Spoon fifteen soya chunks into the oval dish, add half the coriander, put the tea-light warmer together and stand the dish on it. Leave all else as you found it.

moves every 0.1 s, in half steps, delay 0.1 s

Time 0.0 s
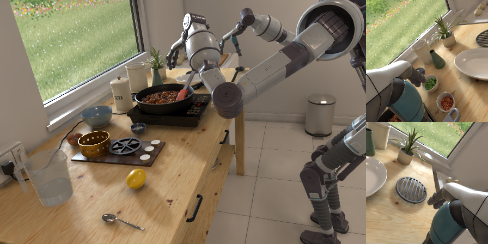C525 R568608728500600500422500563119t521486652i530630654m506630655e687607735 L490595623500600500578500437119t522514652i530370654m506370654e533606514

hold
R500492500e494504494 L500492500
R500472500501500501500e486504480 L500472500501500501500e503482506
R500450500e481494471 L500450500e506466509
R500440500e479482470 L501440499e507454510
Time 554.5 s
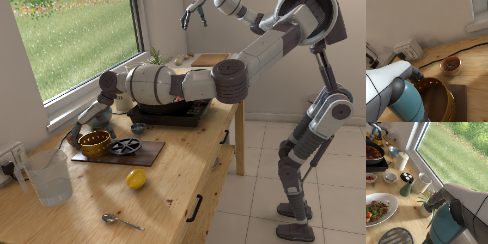C525 R514561741500600500404500471119t521486652i530630654m506630655e626573767 L397632508500600500593500537119t521514652i530364650m506371654e531575479

Lt501491502i500506502m500504501
Lt501485503i500510503m500508501
Lt500484503i500510503m500509501
Lt500484503i500510503m500513500
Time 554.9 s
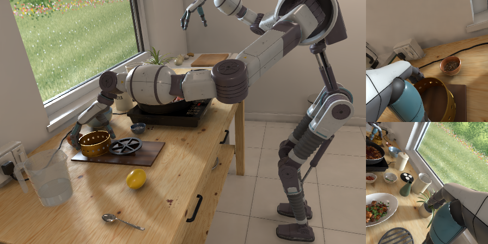C525 R514561741500600500404500471119t521486652i530630654m506630655e626573767 L397632508500600500593500537119t522510653i530369651m506371654e531575479

Lt499482504i500513505
L500498500
L500484500t499480504i500512504e497486497
L500466500
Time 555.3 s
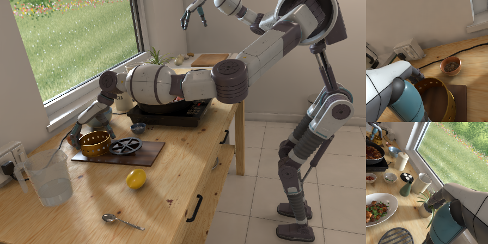C525 R514561741500600500404500471119t521486652i530630654m506630655e626573767 L397631508500600500593500537119t522512652i530368653m506372654e531574479

L500446500
L501440501
L500446503
L499456501
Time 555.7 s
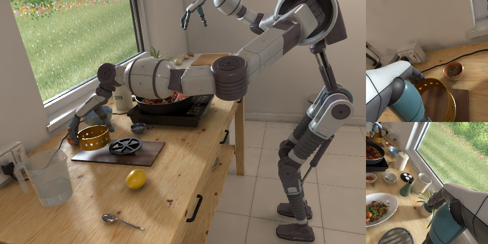C525 R514561741500600500404500471119t521486652i530630654m506630655e626573767 L397621508500600500593500537119t521512652i530369653m505372654e531570478

L500476500i499511503m501511501
hold
L500498500
hold
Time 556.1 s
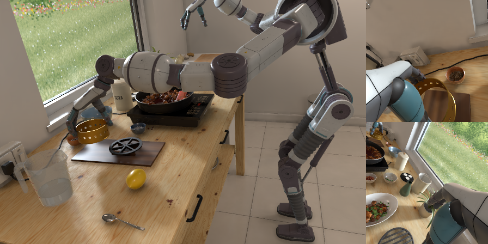C525 R514561741500600500404500471119t521486652i530630654m506630655e626573767 L397617508500600500593500537119t521512652i530369653m506372654e530569478

hold
hold
hold
hold
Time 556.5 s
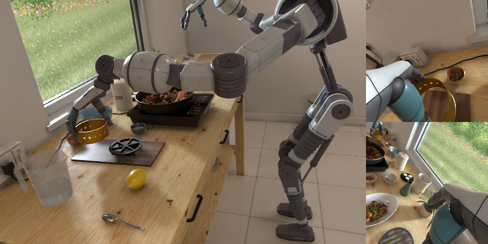C525 R514561741500600500404500471119t521486652i530630654m506630655e626573767 L397617508500600500593500537119t521512652i530369653m506372654e530569478

hold
hold
hold
Li498510503m501511501
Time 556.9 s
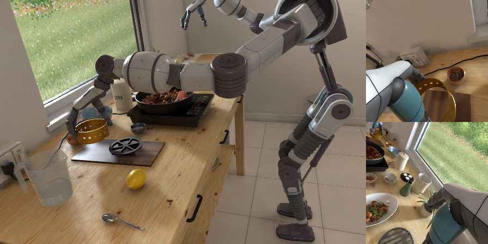C525 R514561741500600500404500471119t521486652i530630654m506630655e626573767 L397617508500600500593500537119t521512652i530369653m506372654e530569478

hold
hold
hold
hold
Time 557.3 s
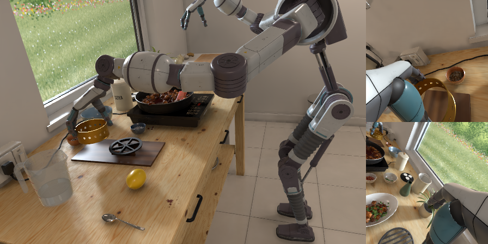C525 R514561741500600500404500471119t521486652i530630654m506630655e626573767 L397617508500600500593500537119t521512652i530368652m506372654e530569478

hold
hold
hold
hold
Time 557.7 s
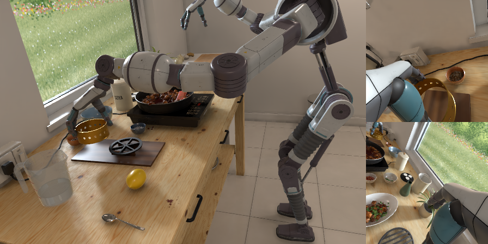C525 R514561741500600500404500471119t521486652i530630654m506630655e626573767 L397617508500600500593500537119t521512652i530368652m506372654e530569478

hold
hold
hold
hold
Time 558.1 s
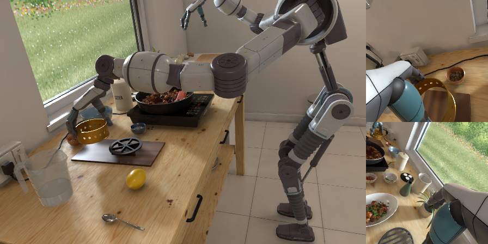C525 R514561741500600500404500471119t521486652i530630654m506630655e626573767 L397617508500600500593500537119t521512652i530368652m506372654e530569478

hold
hold
hold
hold
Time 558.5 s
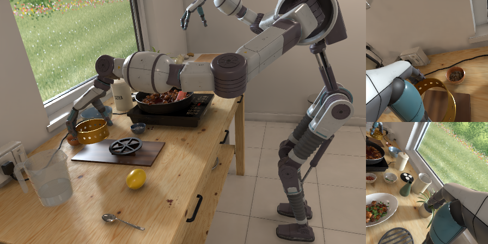C525 R514561741500600500404500471119t521486652i530630654m506630655e626573767 L397617508500600500593500537119t521512652i530368652m506372654e530569478

hold
L501480518500502500500t498479504i498510503m502512501
L504460538500504500500
L505440559500508500500
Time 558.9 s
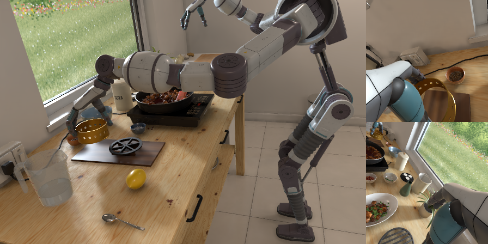C525 R514561741500600500404500471119t521486652i530630654m506630655e626573767 L397615510500600500593500536119t521512652i530368652m506372654e530569478

L507430574500508500500
L509424581500510500500e477478519
L509422581500510500500e474476522
L507422579499510499500e471478528
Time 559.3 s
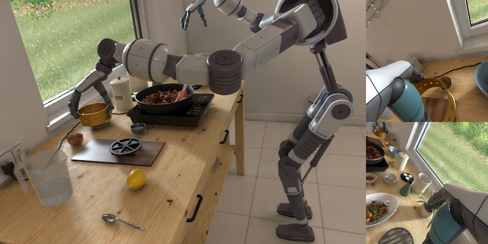C525 R514561741500600500404500471119t521486652i530630654m506630655e626573767 L398600525500600500595500530119t520512652i530368652m506372654e525565482

L507424582500510497500e470482535
L507426585501510499500e470482538
L506432586500510500500e470482541
L509444589500510500500e468486542
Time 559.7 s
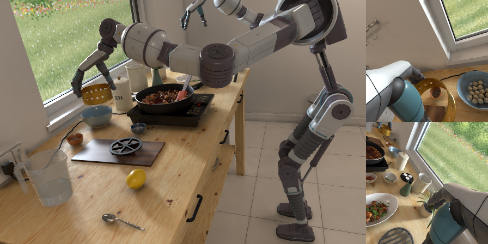C525 R514560741500600500404500471119t521486652i530630654m506630655e626573767 L400584542500600500597500524119t520512652i530368652m506372654e519561489

L510452593500510500500e468488545
L508462598500512500500e470490549
L508468601500512500500e470490552
L510480605501512499500t501479504e472496555
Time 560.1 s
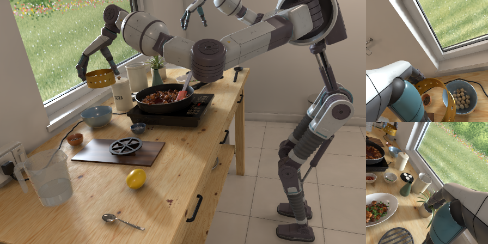C525 R514560741500600500404500471119t521486652i530630654m506630655e626573767 L402575562500600500599500516119t520512652i530368652m506372654e513559499

L510488608501512499500e472500558
L510492610500514500500e474500559
L510498610500514500500e475502560
L511498612500514500500e476500565
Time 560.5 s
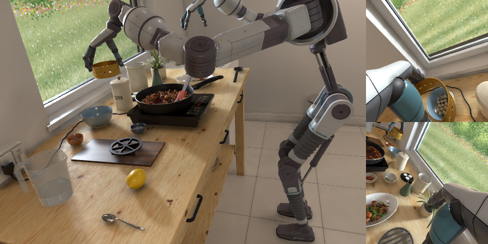C525 R514561741500600500404500471119t521486652i530630654m506630655e626573767 L404574585500600500600500506119t521511653i530367652m506372654e507559512

L511498612500512500500e478498566
L511498612501512501500e479498568
L511500612501514501500
L511496612501514501500
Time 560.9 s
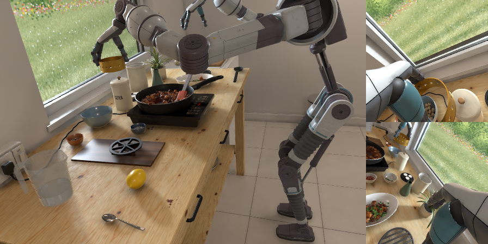C525 R514561741500600500404500471119t521486652i530630654m506630655e626573767 L406574608500600500600500497119t521511653i530367652m506372654e502559526

L513498611500514500500
L511500609500512500500
L511502609500512500500e489490575
L511512601501512501500e492496569
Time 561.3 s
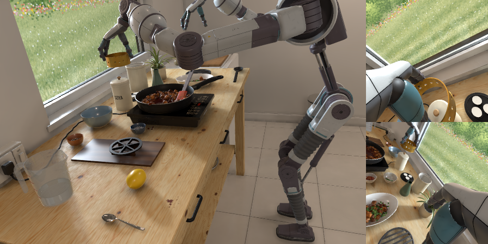C525 R514561741500600500404500471119t521486652i530630654m506630655e626573767 L408573631501600500599499488119t521511653i530367652m506372654e499558543

L509522589501510501500e498502561
L507536574501508501500e501512550
L506550561501508501500e502520540
L505568548500506500500t499480504i498509503m502513502e505530528
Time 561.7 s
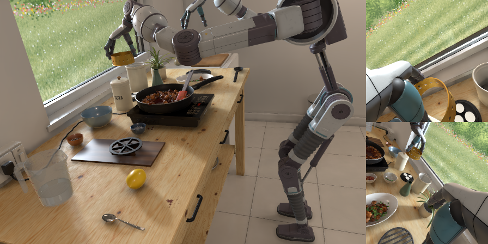C525 R514561741500600500404500471119t521486652i530630654m506630655e626573767 L410579649501600500598499481119t521511653i530367652m506372654e499560554

L504580535500504500500
L502594523
L501602513501502501500
L503604509
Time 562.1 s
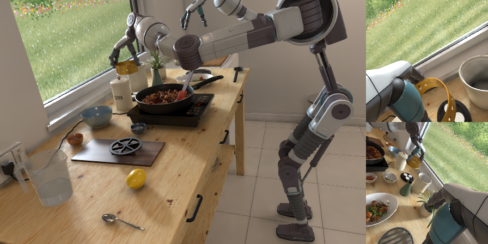C525 R514561741500600500404500471119t521486652i530630654m506630655e626573767 L411597656501600500598499478119t521511653i530367652m506372655e501569557

L503598506e513544496
L503578506e509530497
L501554504
L501528501
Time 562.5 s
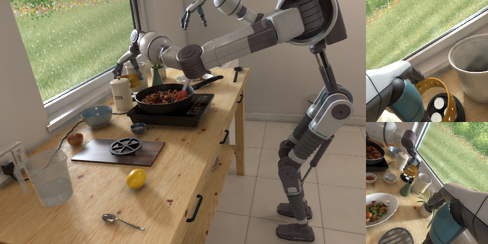C525 R514561741500600500404500471119t521486652i530630654m506630655e626573767 L411616657501600500597499478119t521511653i530367652m506372655e503576558

hold
hold
hold
hold
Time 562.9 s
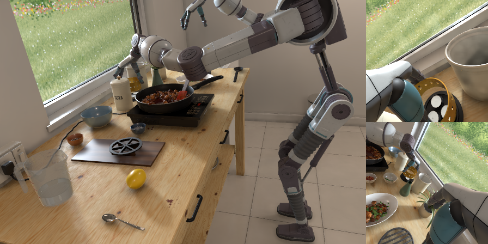C525 R514560741500600500404500471119t521486652i530630654m506630655e626573767 L411618657501600500597500478119t521511653i530367652m506372655e504577557

hold
hold
hold
hold
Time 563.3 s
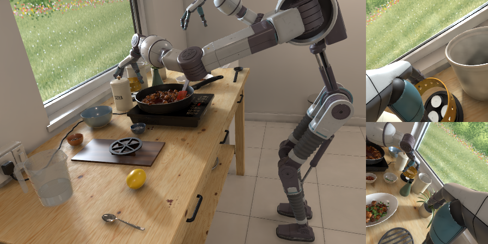C525 R514561741500600500404500471119t521486652i530630654m506630655e626573767 L411618658501600500597500478119t521511653i530367652m506372655e504577557

hold
hold
hold
hold
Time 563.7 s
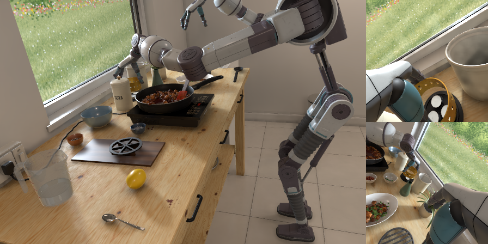C525 R514561741500600500404500471119t521486652i530630654m506630655e626573767 L411618657501600500597500478119t521511653i530367652m506372655e504577557

hold
hold
hold
hold
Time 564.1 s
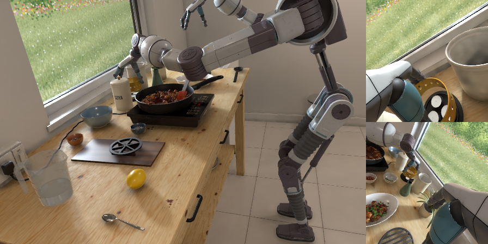C525 R514561741500600500404500471119t521486652i530630654m506630655e626573767 L411618657501600500597500478119t521511653i530367652m506372655e504577557

hold
hold
hold
hold
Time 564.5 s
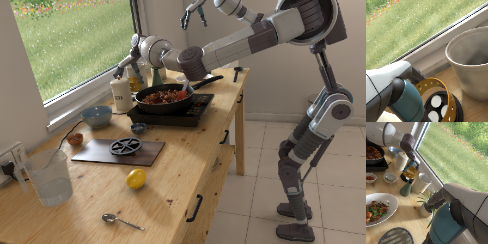C525 R514561741500600500404500471119t521486652i530630654m506630655e626573767 L411618657501600500597500478119t521511653i530367652m506372655e504577557

hold
hold
L500518500
L501536499
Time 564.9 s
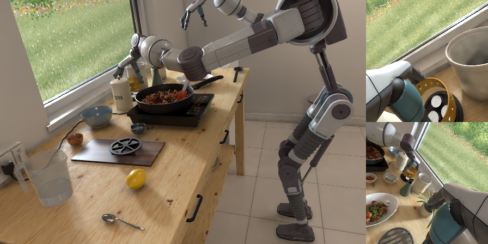C525 R514561741500600500404500471119t521486652i530630654m506630655e626573767 L411618658500600500597500478119t521511653i530367652m506372655e504577557

L501546499501502499500
L500540500
L501532499
L503524500
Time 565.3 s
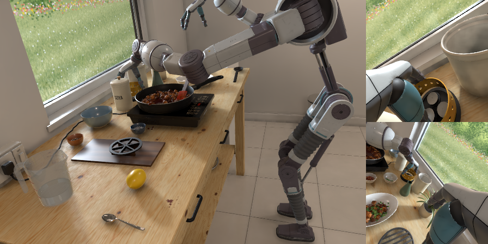C525 R514561741500600500404500471119t521486652i530630654m506630655e626573767 L411627657501600501597499477119t521511653i530367652m506372655e505582558

L500516500
L500514500
hold
hold
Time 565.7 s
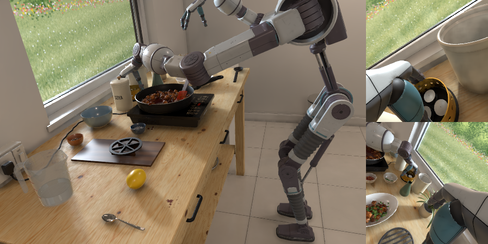C525 R514561741500600500404500471119t521486652i530630654m506630655e626573767 L411631657501600501597499477119t521511653i530366652m506371655e506583558

hold
hold
hold
hold
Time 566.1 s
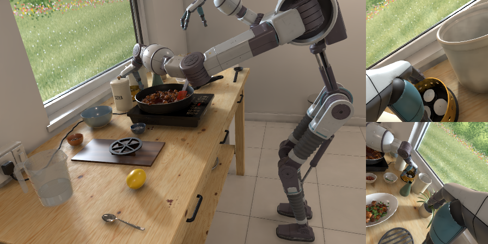C525 R514561741500600500404500471119t521486652i530630654m506630655e626573767 L411631657501600501597500477119t521511653i530366652m506371655e506583558

hold
hold
hold
hold
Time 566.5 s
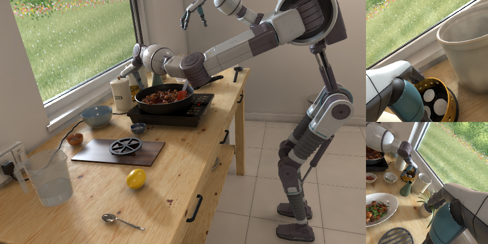C525 R514561741500600500404500471119t521486652i530630654m506630655e626573767 L411631657501600501597500477119t521511653i530366652m506371655e506583558

hold
hold
Li499510503m501514501
hold
